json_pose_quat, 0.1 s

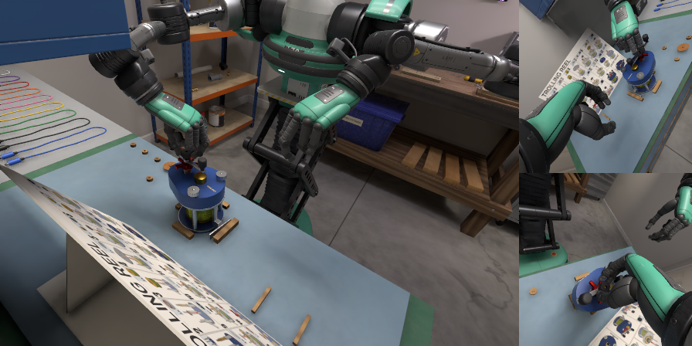R 514 -22 190, -2 2 -100, -58 82 3, 17, tips 15 30 125, 24 61 126, 6 64 125, -10 40 66, -21 39 59. L 439 210 262, 2 -1 -100, -86 51 -3, 33, tips 15 -23 124, 23 -71 126, 6 -71 125, -10 -40 66, -21 -39 60. Base. Camera 857 358 525, -70 -38 -60, -56 82 12
{"right": {"position": [0.514, -0.022, 0.190], "rotation": [0.005, 0.303, -0.953, -0.014], "gripper": 0.017, "thumb": [0.015, 0.030, 0.125], "index": [0.024, 0.061, 0.126], "middle": [0.006, 0.064, 0.125], "ring": [-0.010, 0.040, 0.066], "little": [-0.021, 0.039, 0.059]}, "left": {"position": [0.439, 0.210, 0.262], "rotation": [0.005, -0.495, 0.869, -0.012], "gripper": 0.033, "thumb": [0.015, -0.023, 0.124], "index": [0.023, -0.071, 0.126], "middle": [0.006, -0.071, 0.125], "ring": [-0.010, -0.040, 0.066], "little": [-0.021, -0.039, 0.060]}, "base": [0.000, 0.000, 0.000]}

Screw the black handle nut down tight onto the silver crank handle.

{"right": {"position": [0.514, -0.023, 0.190], "rotation": [0.004, 0.190, -0.982, -0.013], "gripper": 0.001, "thumb": [0.015, 0.038, 0.122], "index": [0.023, 0.059, 0.124], "middle": [0.006, 0.061, 0.124], "ring": [-0.010, 0.040, 0.064], "little": [-0.021, 0.039, 0.057]}, "left": {"gripper": 0.034, "index": [0.023, -0.072, 0.126], "little": [-0.021, -0.039, 0.059]}}
